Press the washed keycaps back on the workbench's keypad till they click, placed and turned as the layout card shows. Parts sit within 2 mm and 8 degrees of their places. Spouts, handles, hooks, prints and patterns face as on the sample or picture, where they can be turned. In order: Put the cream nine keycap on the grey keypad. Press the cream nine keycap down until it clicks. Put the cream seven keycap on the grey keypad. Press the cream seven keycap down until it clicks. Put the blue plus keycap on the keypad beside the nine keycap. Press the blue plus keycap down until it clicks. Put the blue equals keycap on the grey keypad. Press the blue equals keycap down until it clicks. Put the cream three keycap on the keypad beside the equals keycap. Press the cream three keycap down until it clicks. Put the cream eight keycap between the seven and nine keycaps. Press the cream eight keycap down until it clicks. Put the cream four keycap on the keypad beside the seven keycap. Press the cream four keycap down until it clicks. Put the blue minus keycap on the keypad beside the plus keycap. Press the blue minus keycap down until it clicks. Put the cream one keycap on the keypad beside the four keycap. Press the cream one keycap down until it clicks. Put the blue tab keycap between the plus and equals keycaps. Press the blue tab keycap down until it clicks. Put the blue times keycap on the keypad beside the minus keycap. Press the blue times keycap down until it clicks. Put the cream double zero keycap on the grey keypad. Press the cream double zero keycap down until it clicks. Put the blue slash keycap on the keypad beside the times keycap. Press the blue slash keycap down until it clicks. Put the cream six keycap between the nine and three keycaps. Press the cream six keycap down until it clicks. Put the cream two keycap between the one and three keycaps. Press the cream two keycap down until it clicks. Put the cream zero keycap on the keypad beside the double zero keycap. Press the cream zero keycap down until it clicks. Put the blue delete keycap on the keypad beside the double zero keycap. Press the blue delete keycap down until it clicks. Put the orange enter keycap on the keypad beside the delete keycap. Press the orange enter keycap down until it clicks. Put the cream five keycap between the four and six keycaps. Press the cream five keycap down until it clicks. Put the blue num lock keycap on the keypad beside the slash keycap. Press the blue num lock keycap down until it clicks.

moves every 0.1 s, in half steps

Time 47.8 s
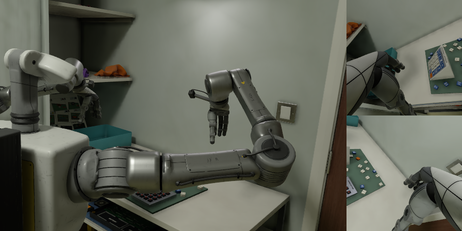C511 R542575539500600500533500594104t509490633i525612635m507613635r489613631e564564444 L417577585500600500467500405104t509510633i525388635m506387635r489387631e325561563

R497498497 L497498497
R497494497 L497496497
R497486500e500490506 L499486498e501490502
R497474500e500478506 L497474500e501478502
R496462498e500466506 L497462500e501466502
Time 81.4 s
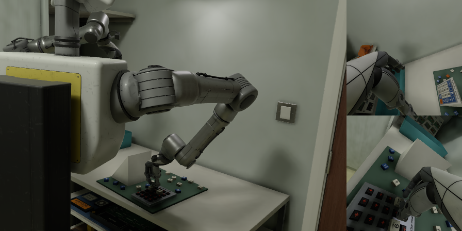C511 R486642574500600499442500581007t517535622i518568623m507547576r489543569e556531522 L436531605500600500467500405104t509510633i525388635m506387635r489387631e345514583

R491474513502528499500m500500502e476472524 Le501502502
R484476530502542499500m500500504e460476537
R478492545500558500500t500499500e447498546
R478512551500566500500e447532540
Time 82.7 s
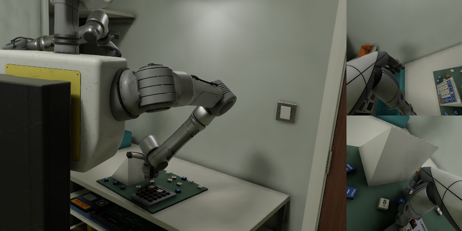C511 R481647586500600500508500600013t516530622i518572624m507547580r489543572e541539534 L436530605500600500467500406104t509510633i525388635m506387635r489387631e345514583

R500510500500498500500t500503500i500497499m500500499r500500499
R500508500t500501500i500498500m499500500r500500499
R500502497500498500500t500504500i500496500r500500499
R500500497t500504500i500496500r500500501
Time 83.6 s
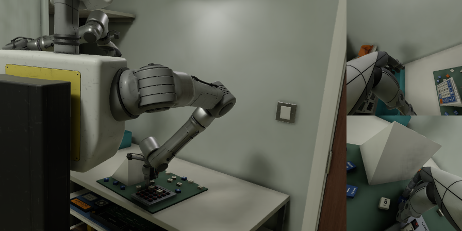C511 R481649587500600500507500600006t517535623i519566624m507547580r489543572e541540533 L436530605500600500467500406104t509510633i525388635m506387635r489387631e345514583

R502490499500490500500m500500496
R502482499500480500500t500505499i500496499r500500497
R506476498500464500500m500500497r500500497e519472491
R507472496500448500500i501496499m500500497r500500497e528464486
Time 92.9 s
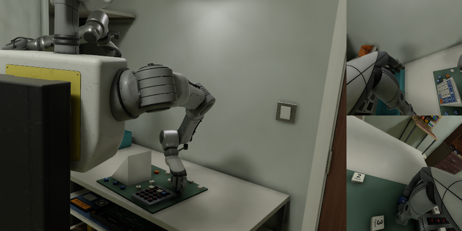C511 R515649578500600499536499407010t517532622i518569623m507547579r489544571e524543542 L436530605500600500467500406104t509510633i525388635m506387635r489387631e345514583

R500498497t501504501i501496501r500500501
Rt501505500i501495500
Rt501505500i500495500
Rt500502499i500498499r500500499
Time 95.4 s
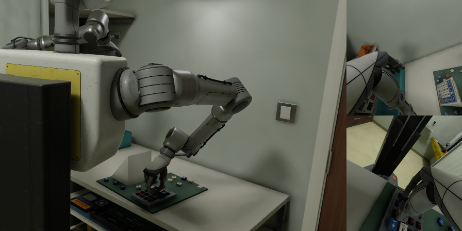C511 R491640551500600500426500433005t517536623i519566624m507549569r489545562e552535525 L436530605500600500467500406104t509510633i525388635m506387635r489387631e345514583

R497508497500504500500
R499512496
R500512497
R500510497
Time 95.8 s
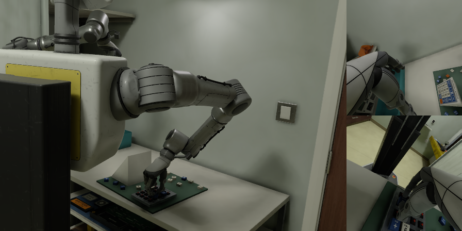C511 R491642551500600500425500434005t517536623i519566624m507549569r489545562e552537525 L436530605500600500467500406104t509510633i525388635m506387635r489387631e345514583

R499508498t500504499i500496499r500501499
Rt500501500i500499500r500501500
Rt500499500i500501500r500499500
Rr500499501
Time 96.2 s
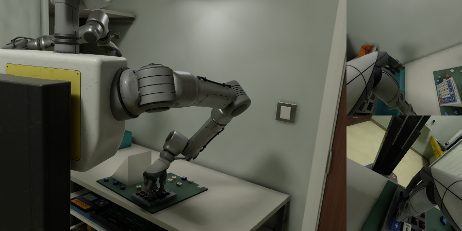C511 R491643551500600500425500434005t517536623i519566624m507549569r489545562e552538525 L436530605500600500467500406104t509510633i525388635m506387635r489387631e345514583

Rt500498500i500502500
R500498497t499496500i499503500m500499504r500499504
Rm500500506r500499506
Rt500498500m500500507r500499506
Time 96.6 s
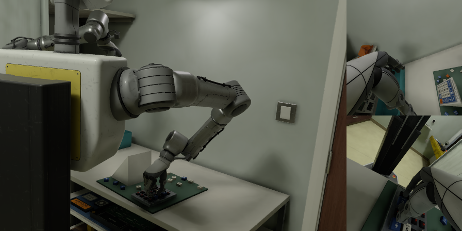C511 R491643551500600500425500434010t517532623i518569624m507548573r489544566e552538525 L436530605500600500467500406104t509510633i525388635m506387635r489387631e345514583

Rm500500506r500500504
Rm500500502r500500503
R500496497m500500502
R500492497m500500502
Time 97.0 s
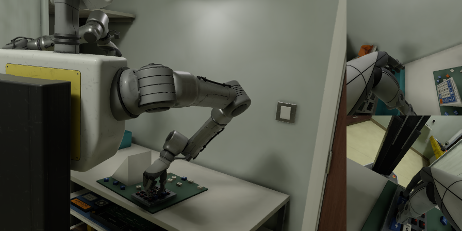C511 R491643551500600500425500434010t517532623i518569624m507548578r489543571e552538525 L436530605500600500467500406104t509510633i525388635m506387635r489387631e345514583

R499488498t500503500i500498500m500499503
R497490500t501506500i501495500
R496494501i501495500
R497498503t501506500i501495500
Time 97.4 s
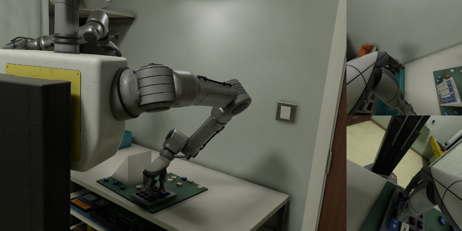C511 R491642551500600500425500434005t517536623i518566624m507547580r489543571e552536525 L436530605500600500467500406104t509510633i525388635m506387635r489387631e345514583

Rt501506500i500495500
R499502498t501506500i500495500
R500504497t501506500i500495500
R500510497i501495500
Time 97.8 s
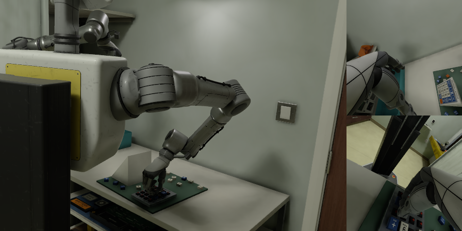C511 R490642552500600500425500434000t518544623i519560624m507547580r489543571e552537526 L436530605500600500467500406104t509510633i525388635m506387635r489387631e345514583

R500514497t500502499i500498499e491508508
R500518497t501505498i501495498m500500498r500500498e491514505
R502524499t501507498i501495498m500500496r500500497e493518501
R502526499t501506499r500500497
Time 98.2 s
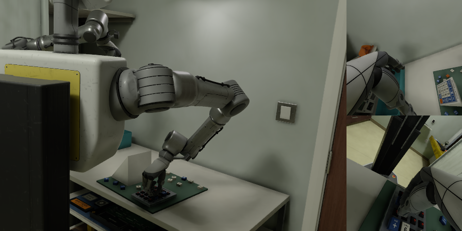C511 R490643552500600499425499434000t519545622i520558622m507547579r489544570e551538526 L436530604500600500467500405104t509510633i525388635m506387635r489387631e345514583

R503528497m500500496r500500497
Rm500500497r500500497
R503526497m500500497r500500497
Rm500500497r500501497
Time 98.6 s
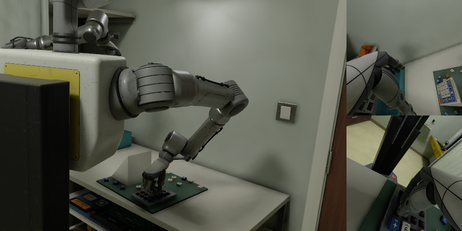C511 R490644552500600499425500434000t519546621i520557621m507547575r489544566e550538526 L436530604500600500467500406104t509510633i525388635m506387635r489387631e345514583

R503526497
R503522497t500505500m500500498r500501498
R503506497t499500501i499500501m499500500r500500501
R504490499t498491502i498508503m499501504r500499505
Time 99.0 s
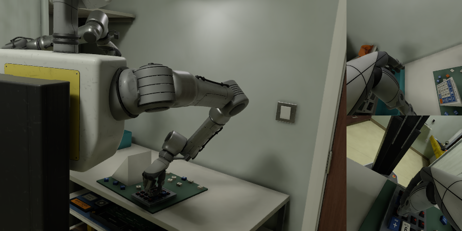C511 R490644552500600499425500434000t519545621i520558622m507547572r489544564e550538526 L436531605500600500467500406104t509510633i525388635m506387635r489387631e345514583

R505482503501504502500t498485501i498514502m500500505r500499506
R508478509501510502500t497486500i498513501m500500503r500499506
R514478522502524499500m500500502
R523482539502538499500m500500502
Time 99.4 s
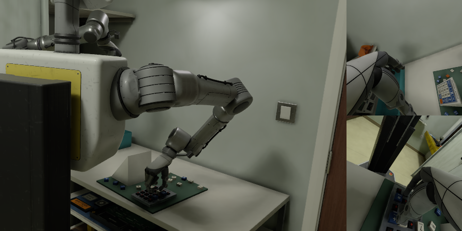C511 R492640555500600500420500440012t516531622i518571624m507547576r489543571e553535525 L436530605500600500467500406104t509510633i525388635m506387635r489387631e345514583

R533490553500552500500m500500504
R542496567500562500500m500500502
R546500574500570500500m500500502
R548502580503574500500
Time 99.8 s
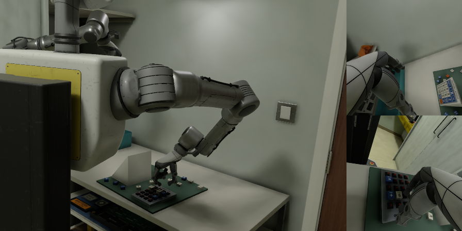C511 R501639570500600499401500484014t516530622i518572624m507547580r489543571e558536520 L436530605500600500467500406104t509510633i525388635m506387635r489387631e345514583

R550508579503576500500
R551510580503576500500
R545514577503574500500
R542516573502568499500
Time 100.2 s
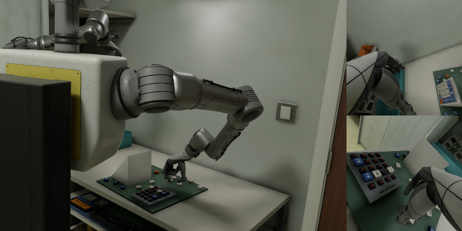C511 R511642586500600499407500536014t516530622i518572624m507547580r489543571e561540516 L436530605500600500467500406104t509510633i525388635m506387635r489387631e345514583

R534520561502558499500
R528520547503548500500
R516520528503534500500
R510516515502522499500
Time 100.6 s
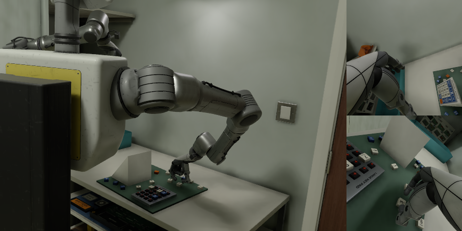C511 R516646595499600499422500562014t516530622i518572624m507547580r489543571e560544516 L436530605500600500467500406104t509510633i525388635m506387635r489387631e345514583

R502512506502510499500
hold
hold
hold
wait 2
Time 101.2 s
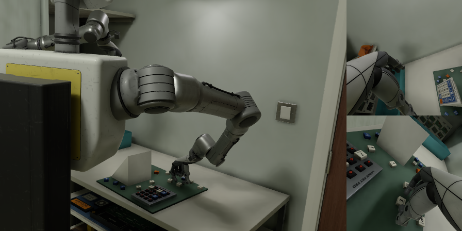C511 R517647596500600500423500564014t516530622i518572624m507547580r489543571e559545516 L436530605500600500467500406104t509510633i525388635m506387635r489387631e345514583

R497496497
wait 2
R499498498
hold
R499500498t500501500i500498500
R500504497i500499499
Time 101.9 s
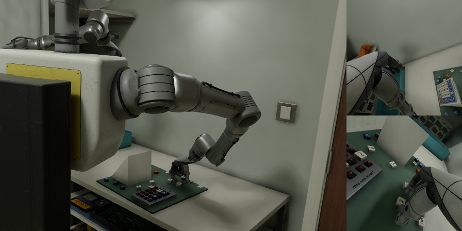C511 R517647596500600500423500564014t516530622i518572624m507547580r489543571e559545516 L436530605500600500467500406104t509510633i525388635m506387635r489387631e345514583

R500508497t500503500i501496499m500500498r500501498
R500504497500498500500i500497500m499500500r500500501
Rt500504501i500496501m500500501r500500501
Rt500504501i500496501
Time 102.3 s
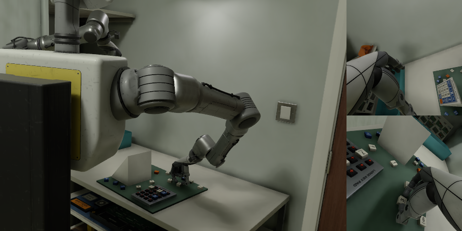C511 R517648595500600500423500563010t517532622i518569623m506547579r489543571e559546516 L436530605500600500467500406104t509510633i525388635m506387635r489387631e345514583

Rt501504500i501495500
Rt501506500i501494500
Rt500501499i500499499
Rt500504499i500497498m500500499r500500499
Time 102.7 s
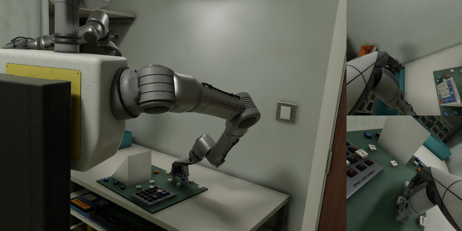C511 R517648595500600500423500563004t517536623i519565625m507547580r489543572e559546516 L436530605500600500467500406104t509510633i525388635m506387635r489387631e345514583

Rt501506498i501495497m500500496r500500497
R497492497500494500500
R496482493500484500500m500500496r500500497
R494474490502470499500m500500497r500500497
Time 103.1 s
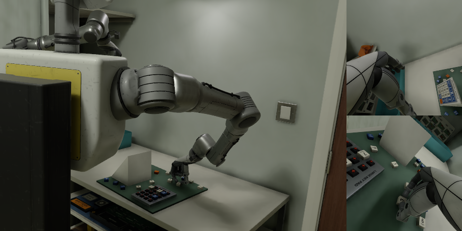C511 R516647595500600500420500560004t517536623i519566624m507547576r489543569e559545516 L436530605500600500467500406104t509510633i525388635m506387635r489387631e345514583

R488472484500454500500m500500497r500500497
R481472474500438500500m500500497r500500497
R474474467500426500500
R472476461500416500500m500500497r500501497
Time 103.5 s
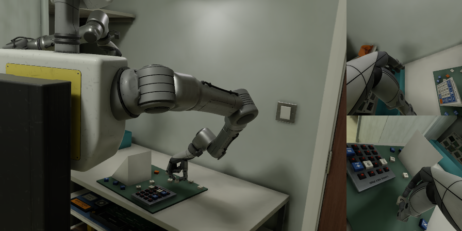C511 R513642591500600501403500523004t517536623i519566624m507547573r489543565e557543519 L436530605500600500467500406104t509510633i525388635m506387635r489387631e345514583

R469478458497412500500
R468482454497410500500
R465484453497408500500m500501499r500501499e442486550
R465488451499408498500e442486550
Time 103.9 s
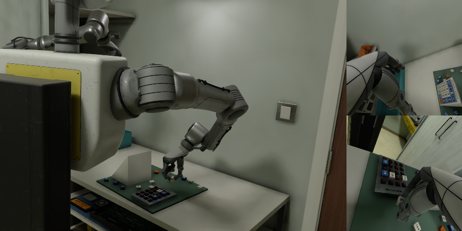C511 R508639583500600501405500469004t517536623i519566624m507547571r489544563e549541527 L436530605500600500467500405104t509510633i525388635m506387635r489387631e345514583

R465488453499408498500e440486547
R467490452499410498500
R467492452497410500500
R465496451497408497500
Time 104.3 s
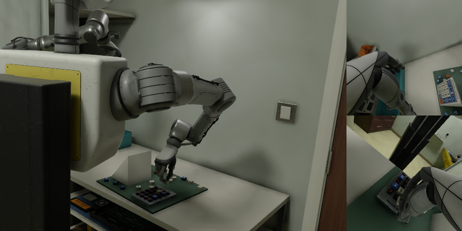C511 R500637573499600501449501414004t517536623i519566624m507548570r489545562e539536535 L436530605500600500467500405104t509510633i525388635m506387635r489387631e345514583

R465496451499408498500
R465496451499408498500
R465500451499410498500
R467502452499412498500e432474532
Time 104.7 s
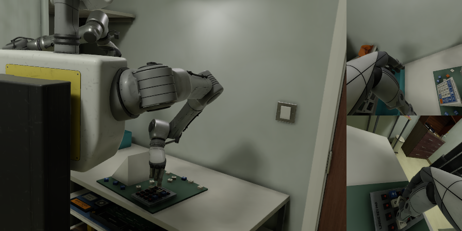C511 R493636564499600501510501401004t517536623i519566624m507548570r489545562e529531542 L436530605500600500467500406104t509510633i525388635m506387635r489387631e345514583

R469504455499418498500
R474506464499430498500
R479508470499442498500
R487512479500460500500
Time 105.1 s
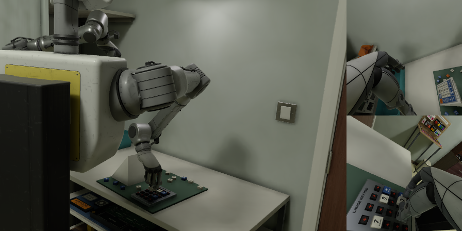C511 R487638557500600500558500418004t517536623i519566624m507548570r489545562e518526546 L436530605500600500467500406104t509510633i525388635m506387635r489387631e345514583

R493512485500474500500
hold
hold
R500498497500500500500
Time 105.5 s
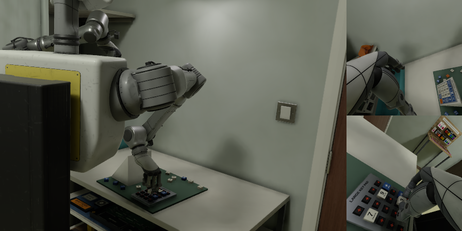C511 R486640555500600500567500426004t517536623i519566624m507548570r489545562e515527547 L436530605500600500467500406104t509510633i525388635m506387635r489387631e345514583

hold
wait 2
R503500497
R505500496
hold
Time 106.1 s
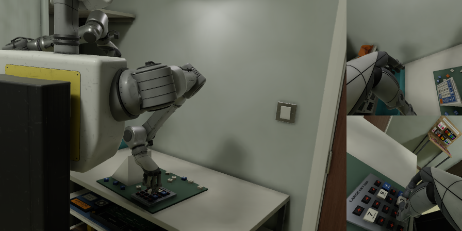C511 R486640555500600500567500426004t517536623i519566624m507548570r489545562e515527547 L436530605500600500467500406104t509510633i525388635m506387635r489387631e345514583

hold
hold
R500504497500508500500
R497510497500514500500
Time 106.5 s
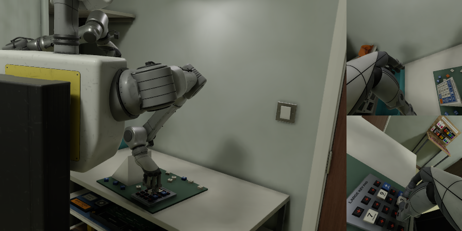C511 R486640555500600500566500425004t517536623i519566624m507548570r489545562e515527547 L436530605500600500467500406104t509510633i525388635m506387635r489387631e345514583

R500514497
R500512497
R500510497
R500506497t501504499i500497499
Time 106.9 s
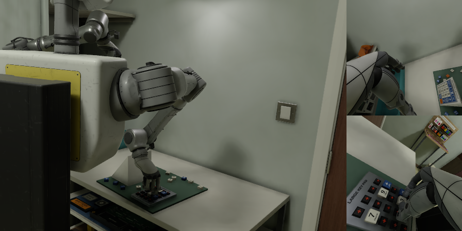C511 R486643555500600500562500422004t517536623i519566624m507548570r489545562e515530547 L436530605500600500467500406104t509510633i525388635m506387635r489387631e345514583

Rt500501500i500499500
Rt500499500i500501500
hold
Rt500499500i500502500
Rt500498500i500502500
Rt500497500i500504500
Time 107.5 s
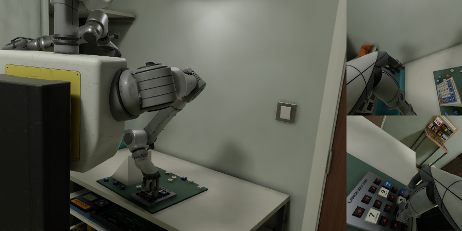C511 R486643555500600500562500422006t517535623i519566623m507548570r489545562e515530547 L436530605500600500467500406104t509510633i525388635m506387635r489387631e345514583

Ri499504500
Ri499504501
Rt500499500i499503501
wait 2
R502498496
R502494496
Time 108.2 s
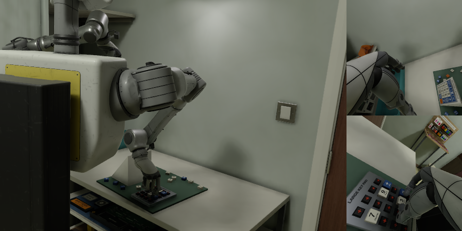C511 R486643555500600500562500422011t517532623i518570623m507548570r489545562e515530547 L436530605500600500467500406104t509510633i525388635m506387635r489387631e345514583

R500490497t501503499i500499500m500499510r500498509
Rt501506500i500495500
R497494497
R499498496500502500500t501505500i501495500
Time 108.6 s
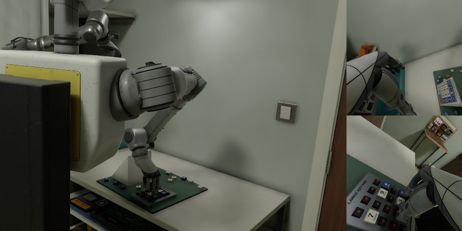C511 R486642555500600500562500422004t517537623i518568624m507547579r489543571e515529547 L436530605500600500467500406104t509510633i525388635m506387635r489387631e345514583

R500500497t501506500i501494500
Ri501494500
R500504497t501505500i501495500
R500510497t501505500i501494500
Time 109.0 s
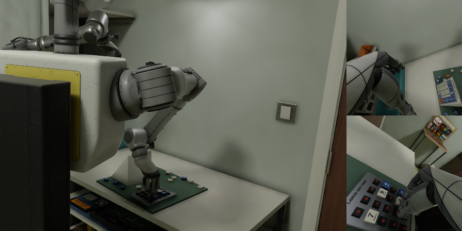C511 R486642555500600500562500421000t518543623i519561624m507547580r489543571e515530547 L436530605500600500467500406104t509510633i525388635m506387635r489387631e345514583

R500514497i500494500
R502518499t500502499i500498499
R502524499t500505498i500496498m500500498r500500498
R502528499i500496499m500500496r500500497
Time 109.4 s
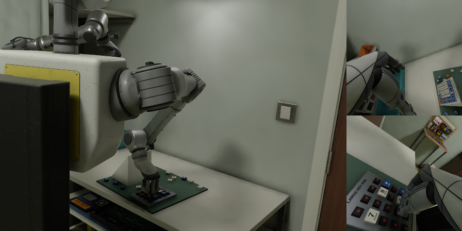C511 R486644555500600500562500421000t519545621i520557622m507547579r489543571e515531547 L436530604500600500467500406104t509510633i525388635m506387635r489387631e345514583

R502528499r500500497
Rt500505500m500500497r500500497
Rt500505500m500500497r500500497
hold
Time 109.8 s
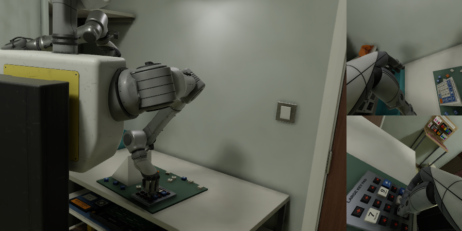C511 R486644555501600500562500421000t519545620i520557621m507547575r489543567e515532547 L436530604500600500467500406104t509510633i525388635m506387635r489387631e345514583

Rm500500497r500500497
R502524499i500497501
R502506499t500500501i500501502m499500500r500501500
R502488499t498491502i498509503m499501504r500500505
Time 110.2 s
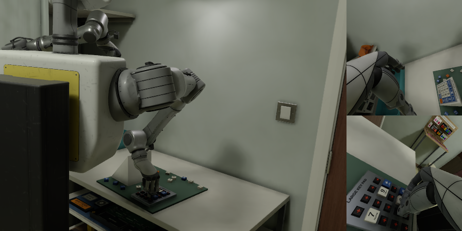C511 R485644555501600500562500421000t519545621i520557621m507547572r489544564e515531547 L436530605500600500467500406104t509510633i525388635m506387635r489387631e345514583

R500480503498494501500t497485501i498514502m500500505r500499506
R497476505500488500500t498486501i498514501m500500503r500500506
R488478513500474500500i499507500m500500502
R481480524500460500500m500500502
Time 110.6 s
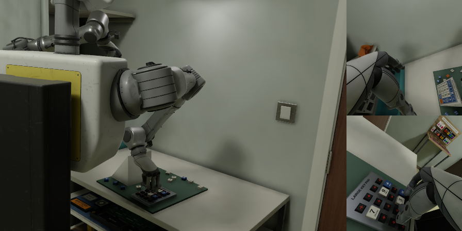C511 R485640557500600500569500427013t516530622i518572623m507547577r489543571e513528547 L436530605500600500467500405104t509510633i525388635m506387635r489387631e345514583

R476486542500446500500m500500503
R471492552500434500500e457502508
R466498558501424502500m500500502e466518506
R464504563503420500500e464512504
